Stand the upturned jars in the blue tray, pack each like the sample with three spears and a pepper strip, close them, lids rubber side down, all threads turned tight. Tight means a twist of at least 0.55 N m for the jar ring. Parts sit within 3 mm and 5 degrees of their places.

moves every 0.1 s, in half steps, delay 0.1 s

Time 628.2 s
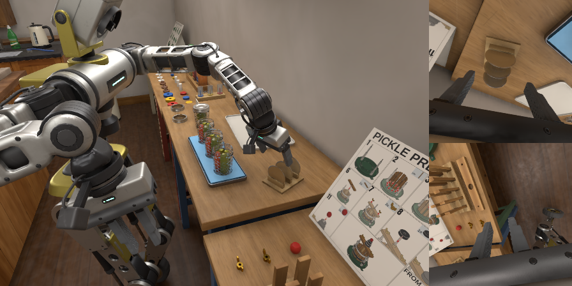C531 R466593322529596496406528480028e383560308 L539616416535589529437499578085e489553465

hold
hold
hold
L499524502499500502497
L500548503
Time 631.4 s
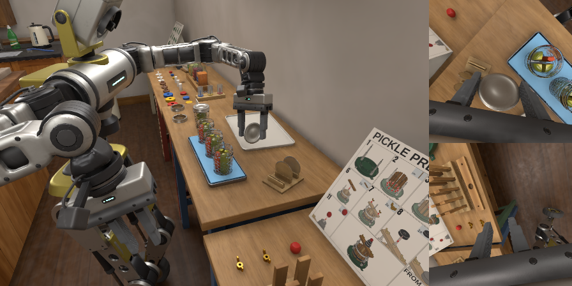C531 R466593322529596496406528480028e383560308 L520604431496594467423518562065e490556513

L436496550455492542500
L436500550456494544500
L436502548457496546500
L436508548461498543500
L438512549465498539500
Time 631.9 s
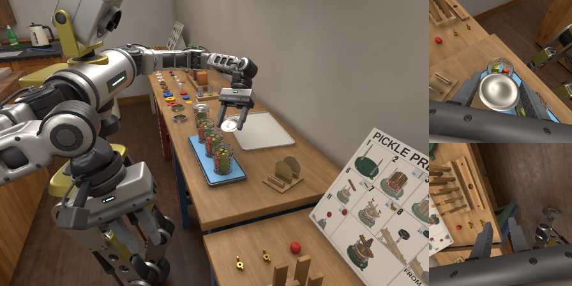C531 R466593322529596496406528480028e383560308 L502603445466564431414509550065e474570538

L445518542477500525500
L457522533491500513500
L474514518
hold
hold
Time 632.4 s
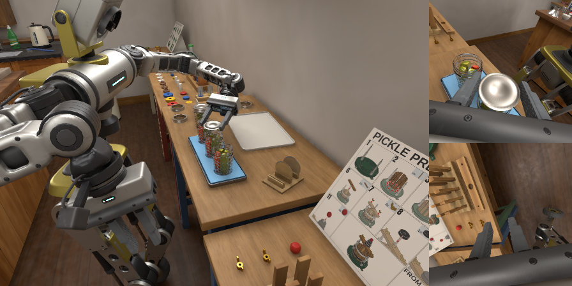C531 R466593322529596496406528480028e383560308 L489607455456542421412500548065e462576548

hold
hold
hold
L502502501
hold
hold
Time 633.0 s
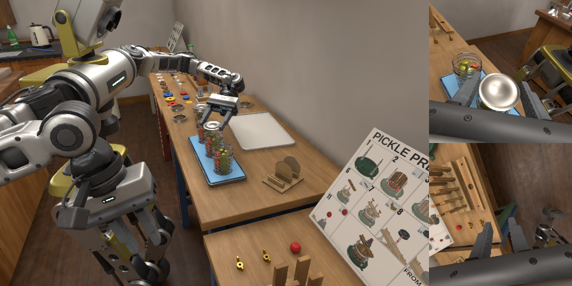C531 R466593322529596496406528480028e383560308 L490607455456543421412500548065e462576548

hold
L500510497498500499500
L500518497
L498524499
L500526500
L500524500e502504497
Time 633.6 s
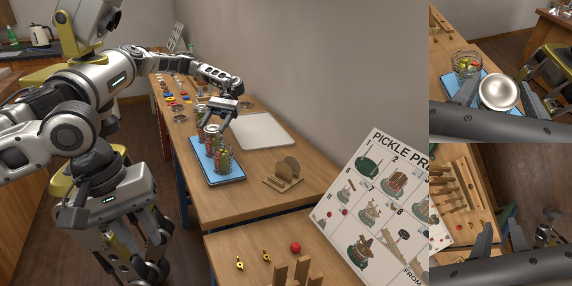C531 R466593322529596496406528480028e383560308 L489610454456542421412501548065e462577547

L500518500e505498496
L500510500e501500498
hold
L500502500500500500500
hold
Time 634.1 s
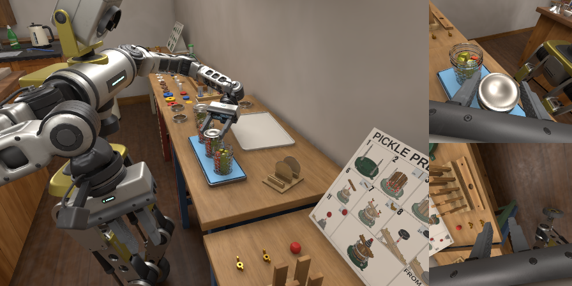C531 R466593322529596496406528480028e383560308 L489614454456542420412500548065e462578547

hold
hold
L500502500500500500517
hold
hold
hold
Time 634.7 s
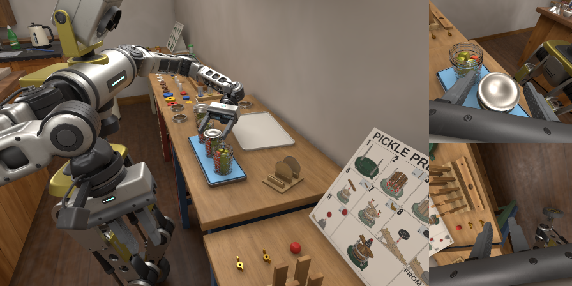C531 R466593322529596496406528480028e383560308 L489615454456542420413500548082e462578547

L500496500
L500482500
L503466500501500498503
L517458490507500490500
L534458480517500480500
L550468472529500467500
